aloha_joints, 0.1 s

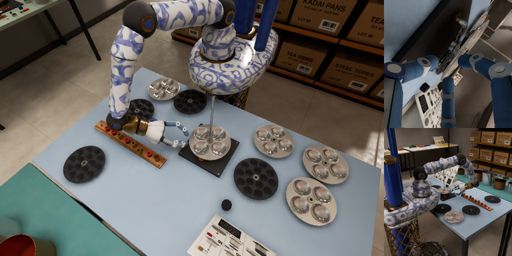R joints 19 70 9 80 33 81 -153, 460 74 851, -44 77 -47, -23 41 88, 31, tips 0 -23 147, 21 12 147, -20 12 147. Torso joints 585. Base. Camera 783 338 1515, -48 -33 -82, -53 85 -3
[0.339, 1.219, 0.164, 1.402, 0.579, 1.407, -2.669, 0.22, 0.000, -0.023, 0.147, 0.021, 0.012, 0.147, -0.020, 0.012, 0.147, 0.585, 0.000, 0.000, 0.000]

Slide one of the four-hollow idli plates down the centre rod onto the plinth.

[0.329, 1.203, 0.176, 1.450, 0.589, 1.368, -2.674, 0.15, 0.000, -0.018, 0.147, 0.016, 0.010, 0.147, -0.015, 0.009, 0.147, 0.585, 0.000, 0.000, 0.000]
